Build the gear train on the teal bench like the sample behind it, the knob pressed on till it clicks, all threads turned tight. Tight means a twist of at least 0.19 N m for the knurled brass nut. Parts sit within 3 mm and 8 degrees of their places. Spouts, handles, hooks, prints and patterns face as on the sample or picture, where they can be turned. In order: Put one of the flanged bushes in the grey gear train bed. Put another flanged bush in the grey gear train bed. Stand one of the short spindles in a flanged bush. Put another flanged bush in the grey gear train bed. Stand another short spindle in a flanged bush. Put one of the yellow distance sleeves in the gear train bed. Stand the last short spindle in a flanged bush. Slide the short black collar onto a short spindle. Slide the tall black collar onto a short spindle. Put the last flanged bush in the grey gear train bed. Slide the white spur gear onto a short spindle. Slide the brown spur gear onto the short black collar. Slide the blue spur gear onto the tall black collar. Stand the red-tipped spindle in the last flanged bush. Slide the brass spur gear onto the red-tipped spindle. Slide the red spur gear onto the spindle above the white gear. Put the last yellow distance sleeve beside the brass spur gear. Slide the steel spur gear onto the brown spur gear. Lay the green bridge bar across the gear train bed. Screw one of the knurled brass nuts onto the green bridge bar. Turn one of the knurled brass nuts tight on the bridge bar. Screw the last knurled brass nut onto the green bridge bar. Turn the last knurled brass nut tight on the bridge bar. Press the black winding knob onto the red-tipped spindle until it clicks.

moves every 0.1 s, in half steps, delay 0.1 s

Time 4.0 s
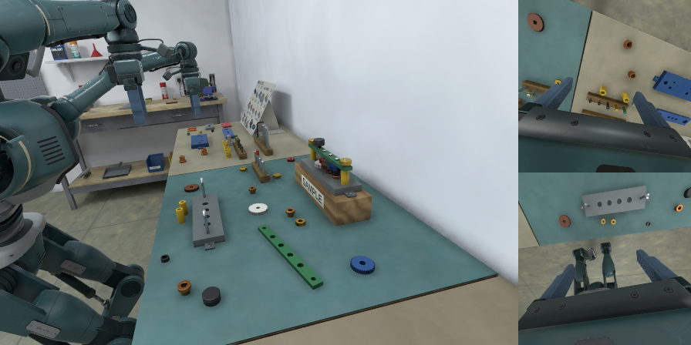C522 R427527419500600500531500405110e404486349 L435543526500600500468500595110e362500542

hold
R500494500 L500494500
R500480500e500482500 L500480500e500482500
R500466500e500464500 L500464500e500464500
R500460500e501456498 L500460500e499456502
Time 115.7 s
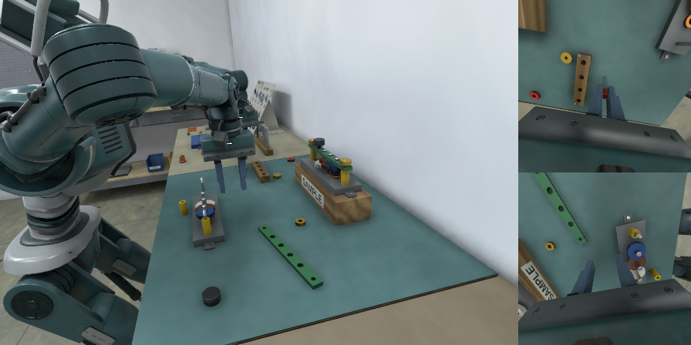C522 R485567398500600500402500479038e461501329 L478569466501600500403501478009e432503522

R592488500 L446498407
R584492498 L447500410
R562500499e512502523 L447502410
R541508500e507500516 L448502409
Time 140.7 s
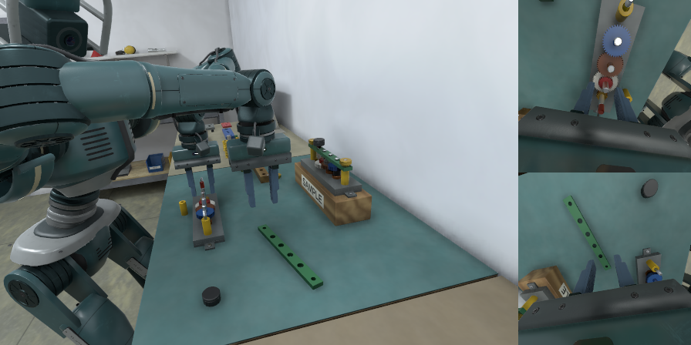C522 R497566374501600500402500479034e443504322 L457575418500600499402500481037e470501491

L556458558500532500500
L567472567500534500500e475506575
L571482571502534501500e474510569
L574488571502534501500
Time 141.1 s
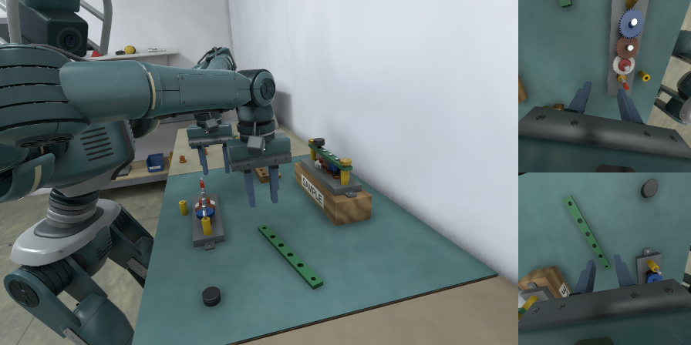C522 R497566374501600500402501479034e443504322 L469567431500600499400500503048e465502507

R491502508500506500500 L575492569500534500500
R472504521500518500500 L580492570501536498500
R450506539500532500500 L579494567501536498500
R433508554500546500500e497476510 L579494564501536498500
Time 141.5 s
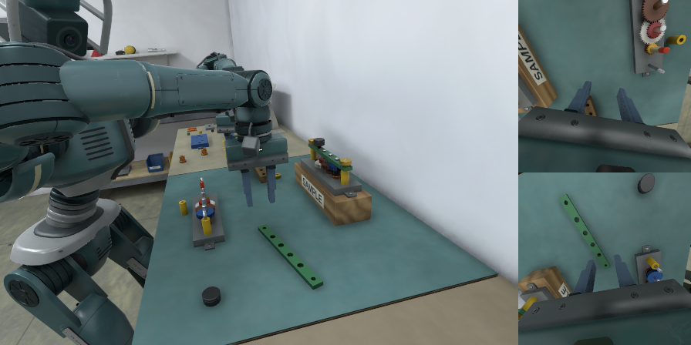C522 R493567378501600500401501488034e442503322 L486565445500600500404500529048e461507517

R421510565500554500500 L580496563500534500500
R416512566500556500500 L580496563500534500500
R416512566502556501500 L580498560501534498500
R415512567502558501500 L578502556501534498500
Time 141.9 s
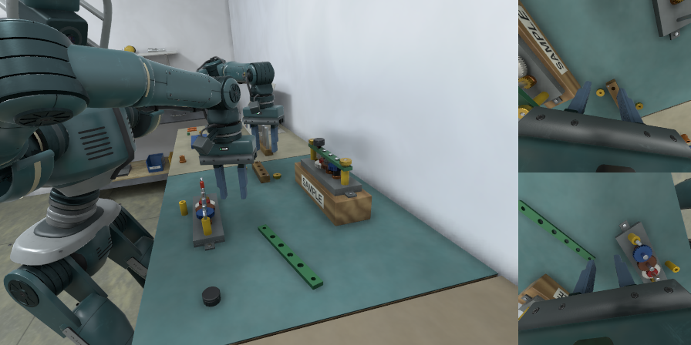C522 R476569391501600499403501526034e443497327 L503565459499600500414500551048e460510520

R416510568500558500500e507468549 L567506544501528498500e506504492
R417512567500556500500e506464559 L547510531501520498500e506502492
R416512566502556501500 L527508517501512498500e504502495
R415512567502558501500 L511506506500506500500
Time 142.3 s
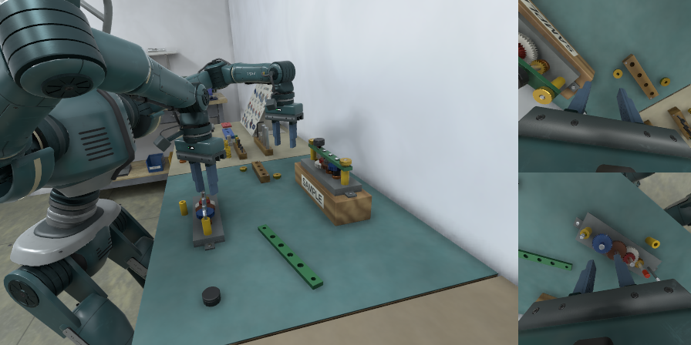C522 R459571406501600499422502562034e445490339 L516566467500600500425500566048e462511518

R420516564500556500500
R429526556500552500500
R449534541502544501500
R472538521502532501500
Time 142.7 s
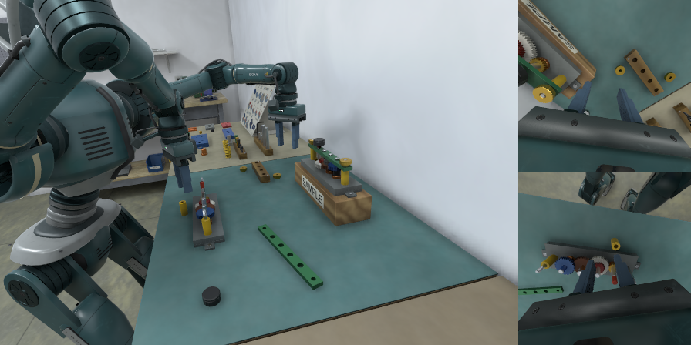C522 R443576420501600499452501587034e446486355 L517567468500600500426500567048e462511518

R490532510502518501500
hold
hold
R501500498
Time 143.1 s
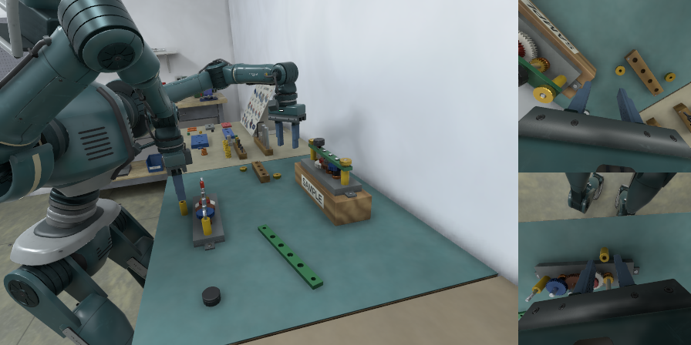C522 R441581422501600500462500593034e447487358 L517567468500600500426500567048e462511518

hold
R500506500
R500518500
R500528500
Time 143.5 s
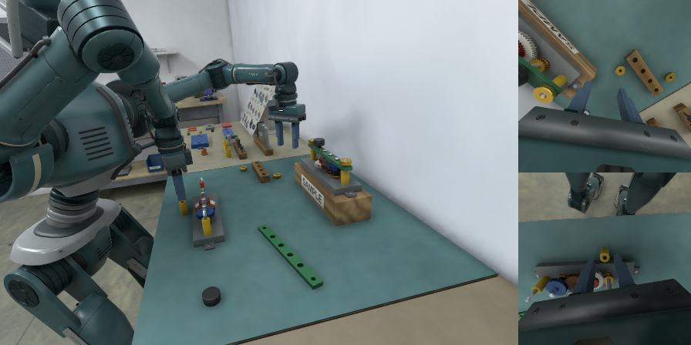C522 R441582422501600500462500592034e447488359 L517567468500600500426500567048e462511518

R500532500
R500530500
R500524500
R500518500
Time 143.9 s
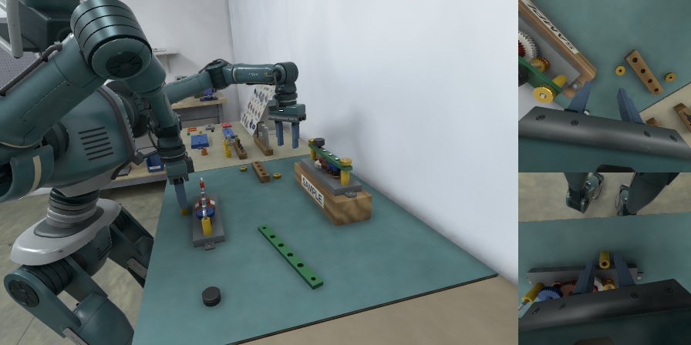C522 R441589421501600500462500592034e449491361 L517567468500600500426500567048e462511518

R500512500
R500506500500500500466
R500502500
hold
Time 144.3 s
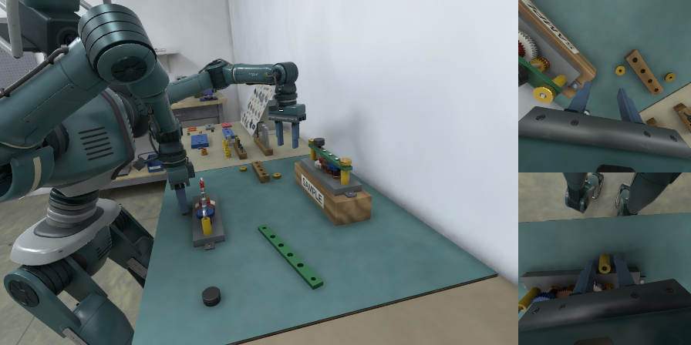C522 R441591421501600500462500592028e449491362 L517567468500600500426500567048e462511518

hold
hold
hold
R500492500500494500500
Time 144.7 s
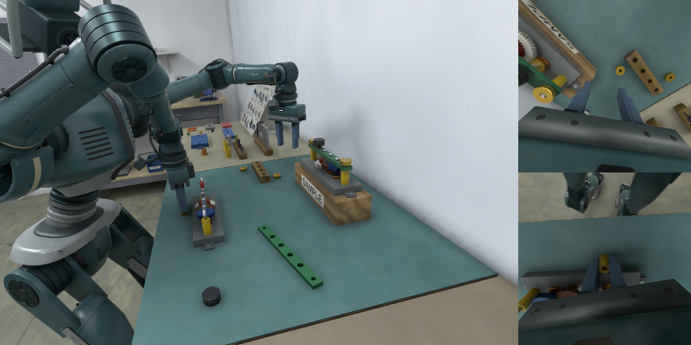C522 R441591421501600500462500592017e449491362 L517567468500600500426500567048e462511518

R500476500500482500500
R502460501500464500500
R503448503500448500500
R505442504500438500500
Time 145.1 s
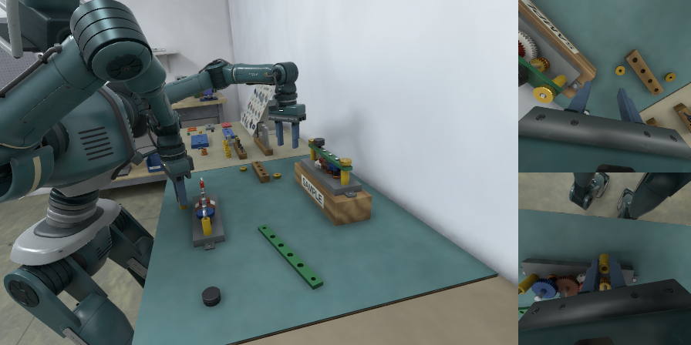C522 R441583422501600500441500580017e449490358 L517567468500600500426500567048e462511518

R507440508500434500500
R511442514500434500500
R516446521498432499500e498498499
R523456529498432499500e502504510
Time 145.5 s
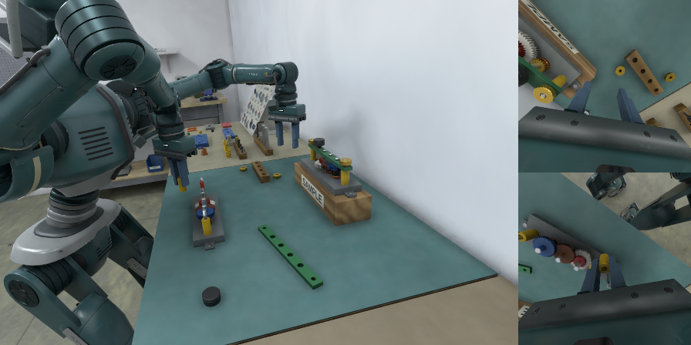C522 R443571424501600500410501543017e448489354 L517567468500600500426500567048e462511518

R530468540500432500500e511516522
R534482543499434502500e516524528
R534494543500436500500
R527506537500448500500
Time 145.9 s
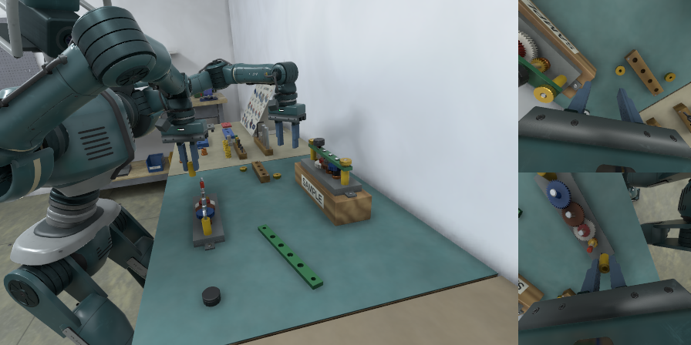C522 R450566433501600499400501496017e451494360 L517567468500600500426500567048e462511518

R517514524500466500500
R508516512501482498500
R503510503501492498500
hold
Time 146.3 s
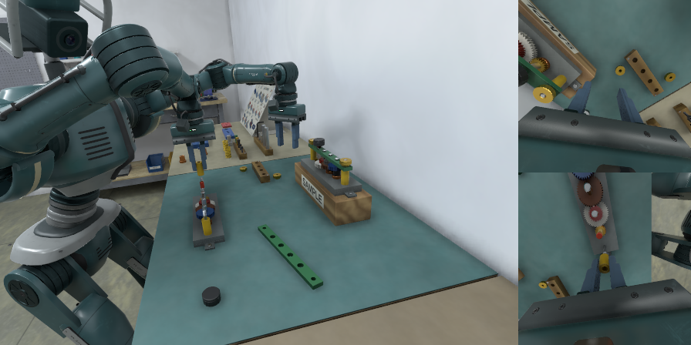C522 R453569436501600500402501479017e452497363 L517567468500600500426500567048e462511518

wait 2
R500502500
R500504500
R499508502
R499512502
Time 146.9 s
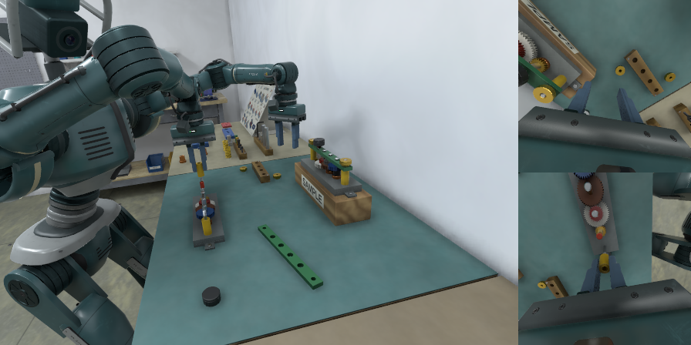C522 R453569436501600500402501479017e452498363 L517567468500600500426500567048e462511518

R500512500
R500512500
R500512500
R500512500
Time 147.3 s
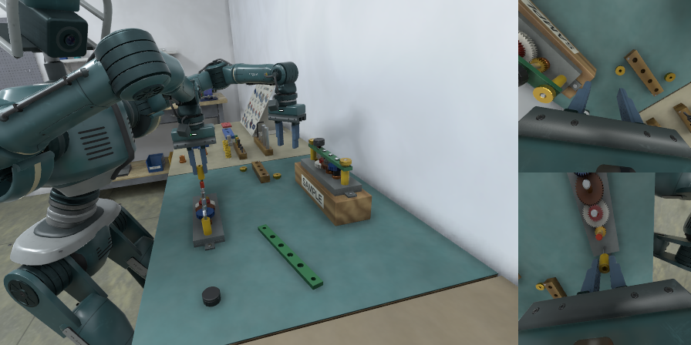C522 R452572436501600500402501478017e453499364 L517567468500600500426500567048e462511518

R500510500
R500510500
R500512500
R500512500
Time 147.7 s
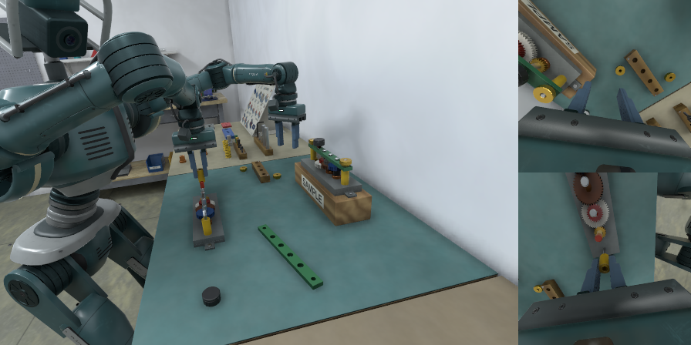C522 R453574436501600500402501479017e453500364 L517567468500600500426500567048e462511518

R498512499
R498510499
R500510500
R500512500
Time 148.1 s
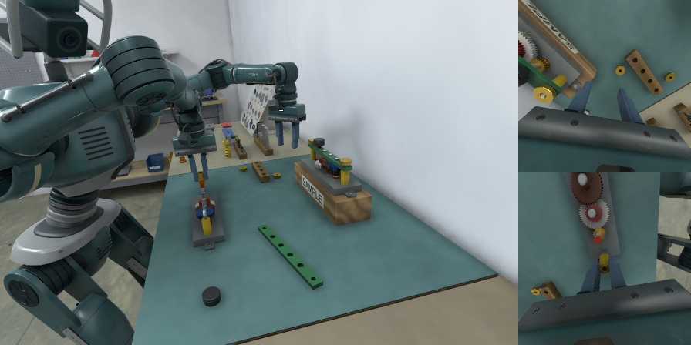C522 R452577436501600500402501478017e454501364 L517567468500600500426500567048e462511518

R500512500
R500512500
R500512500
R500512500
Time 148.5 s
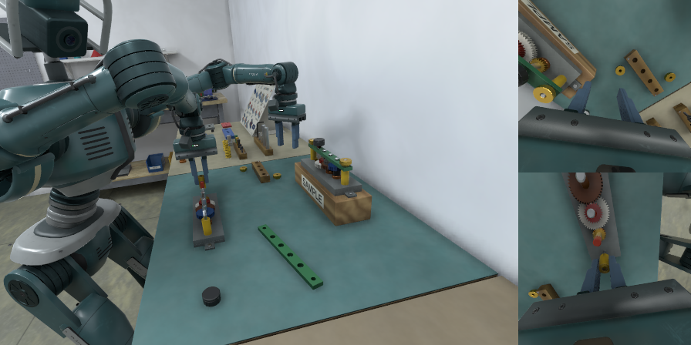C522 R452580436501600500402501478017e454502365 L517567468500600500426500567048e462511518

R500510500
R500510500
R500512500
R500512500
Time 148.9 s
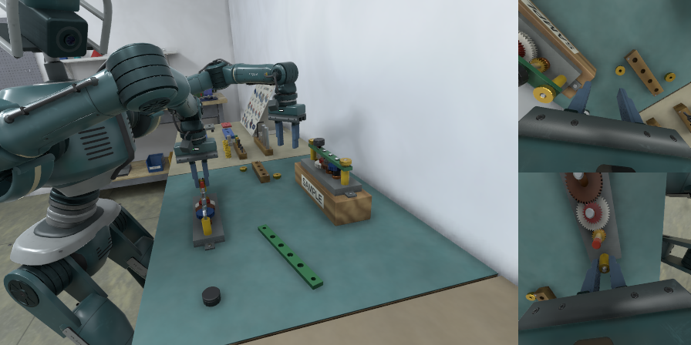C522 R452582436501600500402501479017e455504365 L517567468500600500426500567048e462511518

R500510500
R500510500
R500512500
R500512500
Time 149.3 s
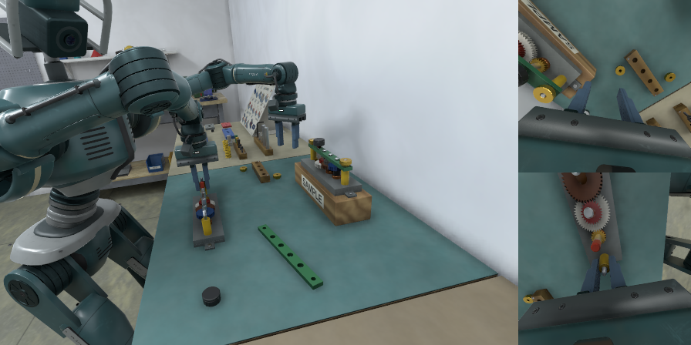C522 R452584436501600500402501478017e455505366 L517567468500600500426500567048e462511518

R500512500
hold
hold
R500500500502500501511 L517504514501500498500
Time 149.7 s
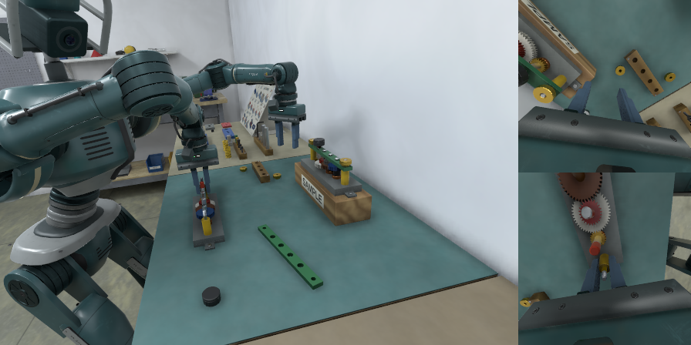C522 R452586436501600499402501479017e455506366 L517567468500600500426500567048e462511518

R500498500 L537508530504500495500
R500480500 L559514545507500495500
R502460501 L574518555508500493500
R502444501 L583522562509500492500
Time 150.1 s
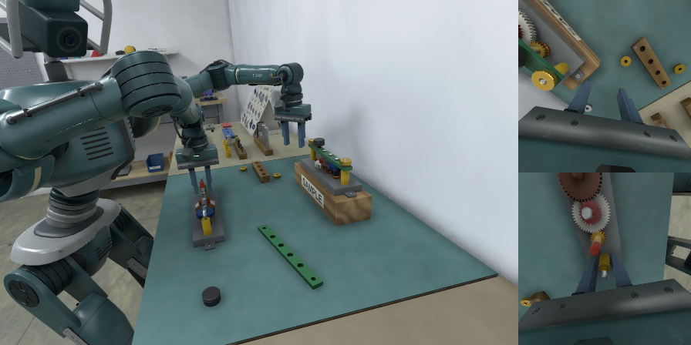C522 R452584436501600500402501478028e455504365 L526569475503600503426500567048e464513515

R504440495 L584524565509500492500
R517446475498498499500 L582530564509500492500
R532456454498494499509 L577538560508500491500
R549470434499492502500e491488431 L565554550508500491500
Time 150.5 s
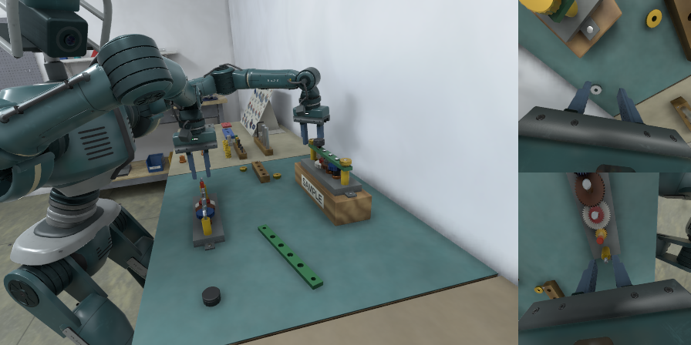C522 R455572433501600500403501477028e453499358 L543574488508599509426500567048e469518507

R558482419499492502500 L549564538508500493500
R563490412500494500500 L531560522
R563492412500492500500 L514546509
R565492411500492500500 L503526503
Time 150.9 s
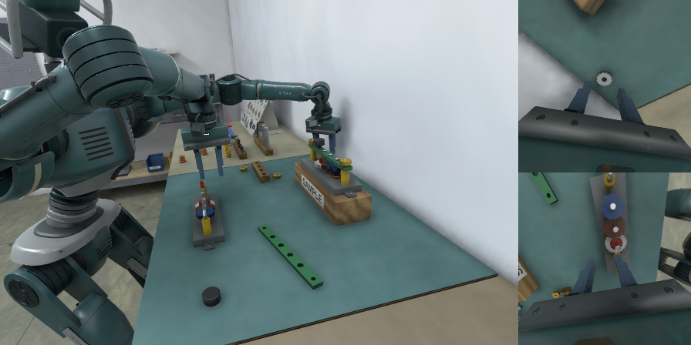C522 R467568416501600500404501472037e450500341 L552586495511599513426500567048e473525500

R565494411500492500500
R565494411498492499500
R562492414498492499500
R564492415500492500500
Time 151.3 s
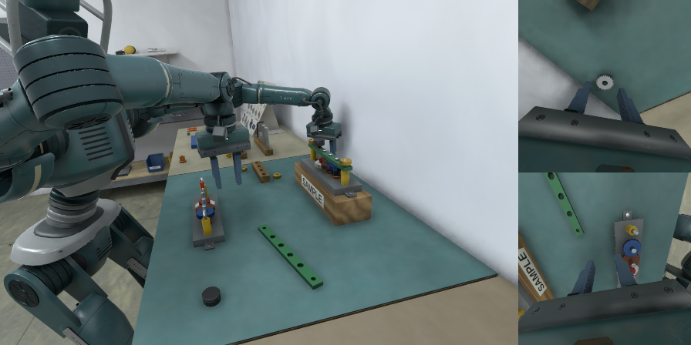C522 R480566396501600500406501466037e446503328 L552588495511598513426500567048e473526500

R565492414500492500500e483508463
R565492411498492499500e484506469
R563492412498492499500e489506478
R561496415500494500500
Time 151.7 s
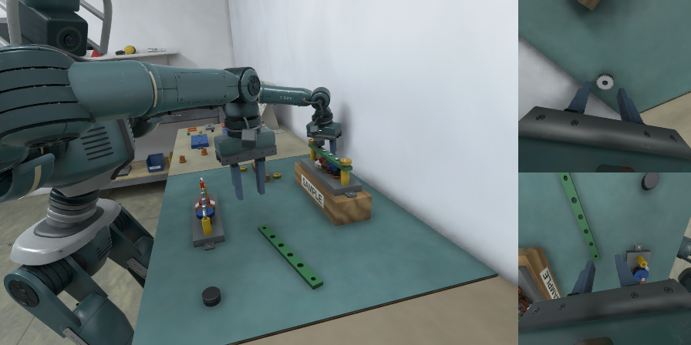C522 R493564377501600500408500461037e442505321 L552588495512598513426500567048e473526500

R556500425500494500500
R544508440498494499500
R527514463
R514510483
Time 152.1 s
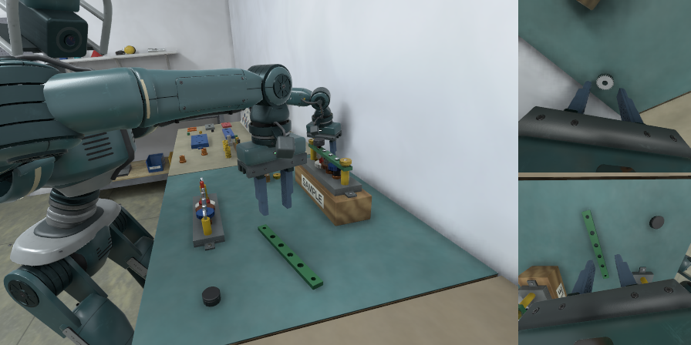C522 R504565362500600500410500457037e442508319 L552588495512598513426500567048e473526500

hold
hold
hold
hold
L501512498
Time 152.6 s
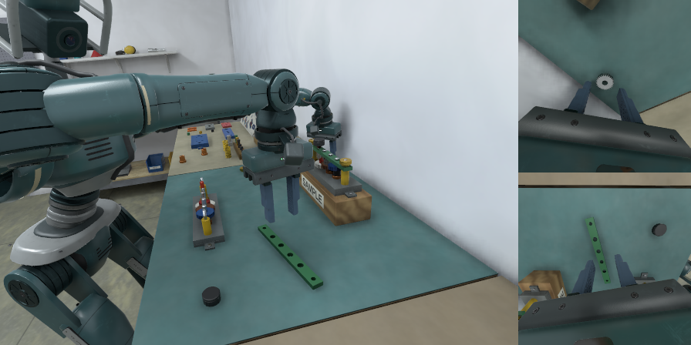C522 R505566361501600500410500457037e442508319 L552588495512598513426500567048e473526500

L501524498
L500526500
L500520500
R500500500 L500514500
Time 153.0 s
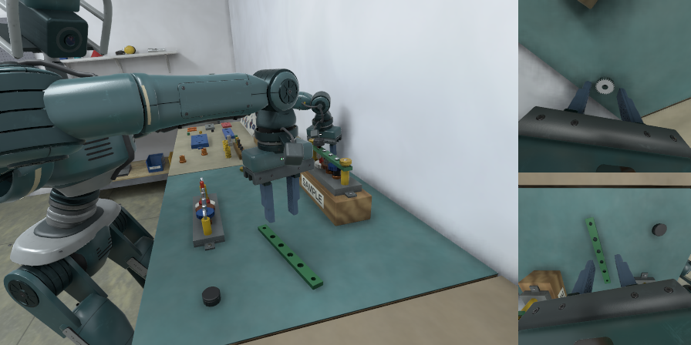C522 R505566361501600499410500457037e442508319 L553593495511598513426500567048e473528499

L501508498
L500504500
hold
hold
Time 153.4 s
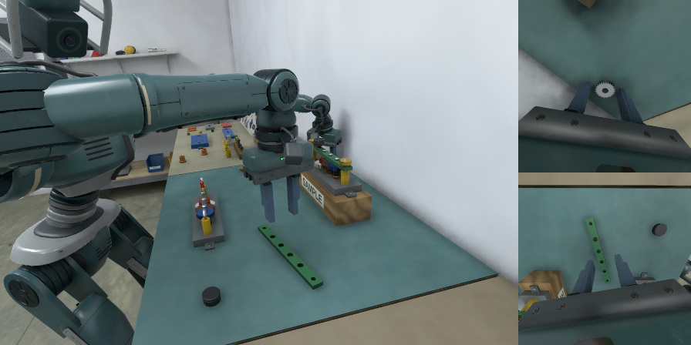C522 R505566361501600500410501457037e442508319 L553594495512598513426500567048e473529499

L500500500500500500460
L500498500500500500460
L500498500500500500460
L500500500500500500461
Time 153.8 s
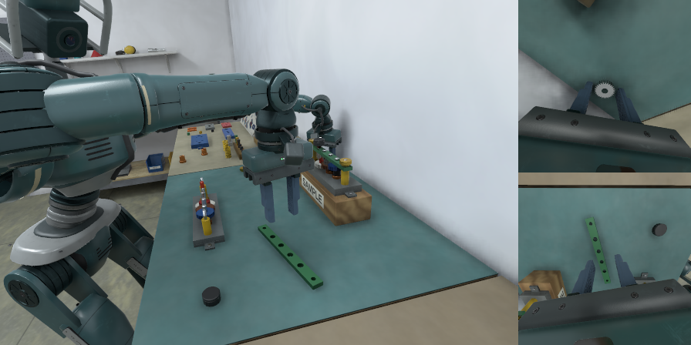C522 R505566361501600500410500457037e442508319 L553594495512598513426500567034e473529499

hold
hold
L500496500
L497478497500498500500
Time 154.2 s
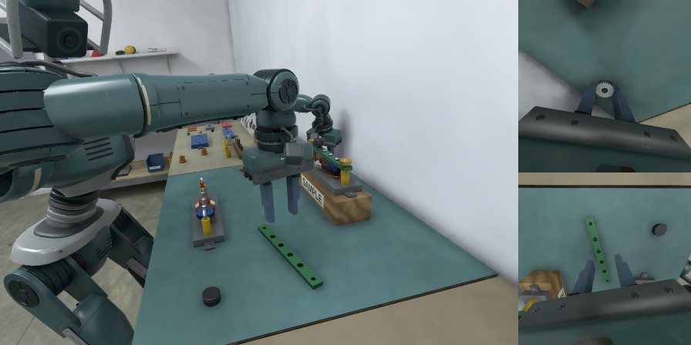C522 R505566361501600500410500457037e442508319 L552594495511598513426500567030e473529499

L494450498498492499500
L489422494498488499500
L488402490499484502500
L481396479499482502500
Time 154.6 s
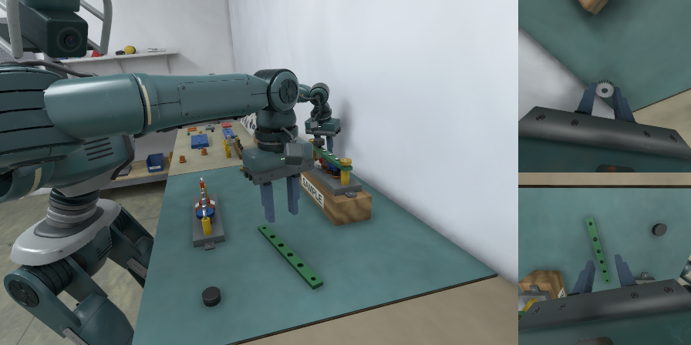C522 R505566361501600499410500457037e442508319 L551579494511599513420501561030e472521502

L473404470499482502500e488444508
L456414459499480502500
L442428448499480502500
L432448437499482502500
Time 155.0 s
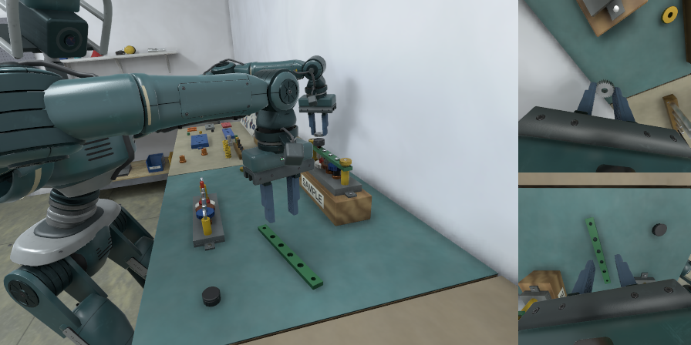C522 R505566361501600500410500457037e442508319 L542561485509599514413501549030e468510506

L425466431499482502500
L421482426499480502500
L420492424499480502500
L418500423499482502500
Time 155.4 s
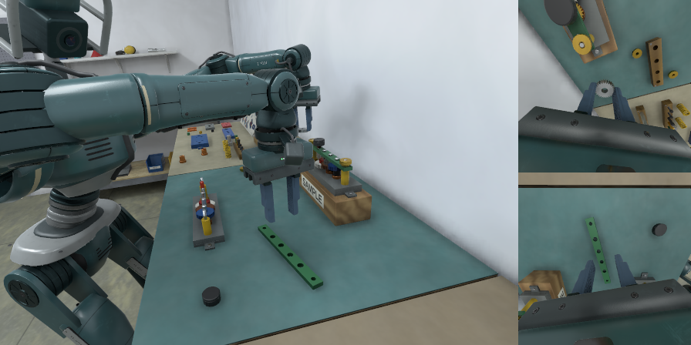C522 R505566361501600500410500457037e442508319 L525556470506599514407501536030e465505510

L420502424499482502500e497482495
L419502422499480502500
L421500423502480501500
L418500423502482501500
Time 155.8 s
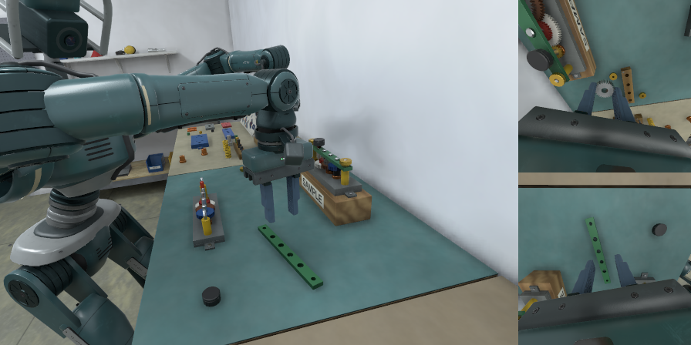C522 R505566361501600499410500457037e442508319 L508556454504599515403501523030e465502508

L420500424499482502500
L418500423499480502500
L420500424500480500500
L421500423500480500500e510478449
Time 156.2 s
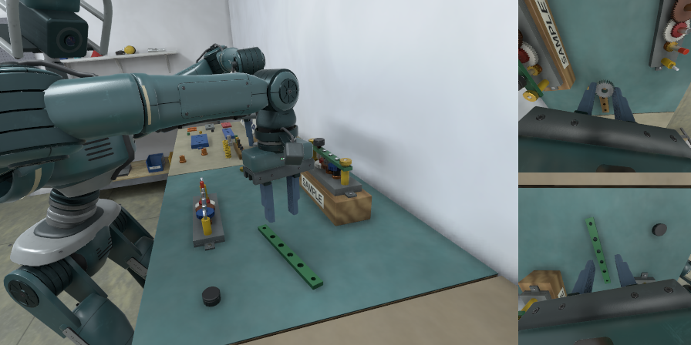C522 R505566361501600499410500457037e442508319 L490556438502599516400500509030e467498501

L421502423500480500500e510476444
L420506424500480500500e509480438
L421512426500482500500e509486432
L423522427499482502500e508492429
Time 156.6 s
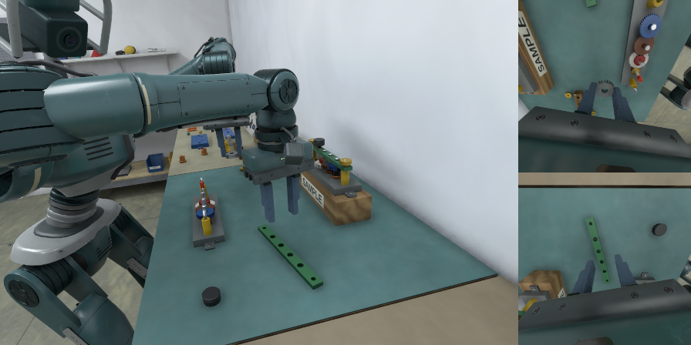C522 R505566361501600499410500457037e442508319 L473557422500599516400501495030e468494487

R500500500 L427534431499480502500
L439556442502480501500
L456570459502484501500
L475564477500488500500
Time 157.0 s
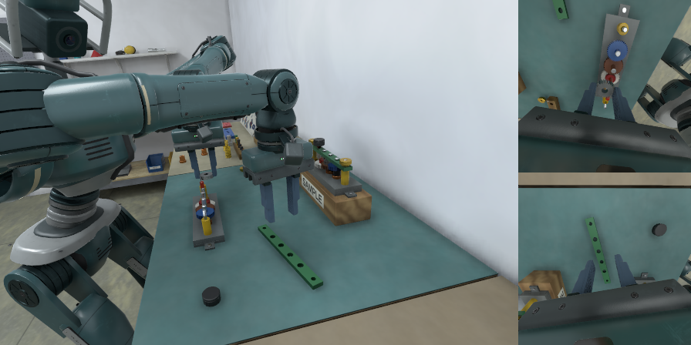C522 R505566361501600499410500457037e442508319 L460568410497598517402500481030e470496473

L489548491498492499500
L498526499
hold
hold
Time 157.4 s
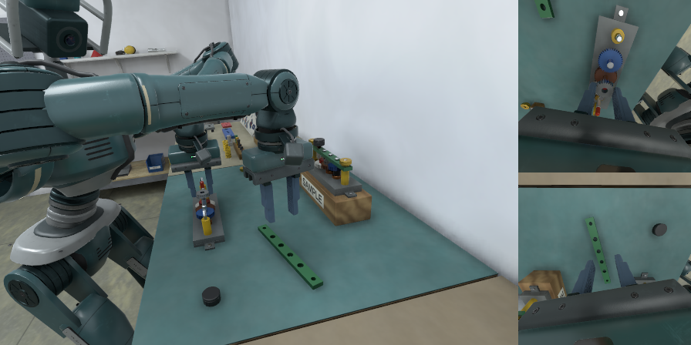C522 R505566361501600500410500457037e442508319 L458575409497599516402500478030e471499470

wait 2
L500502500
L498506499
L498510499
L500510500
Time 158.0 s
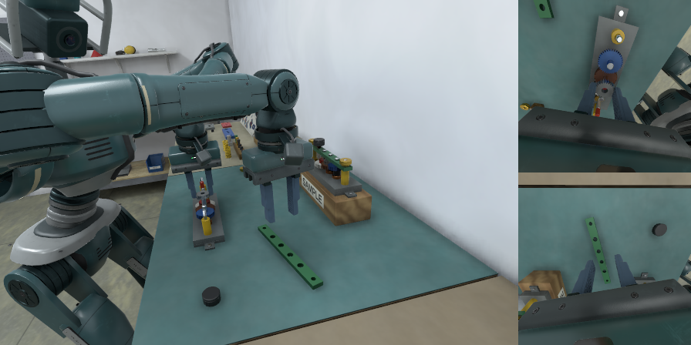C522 R505566361501600500410500457037e442508319 L458576408497599516402500478030e472500470

L500510500
L500512500
L500512500
L500512500
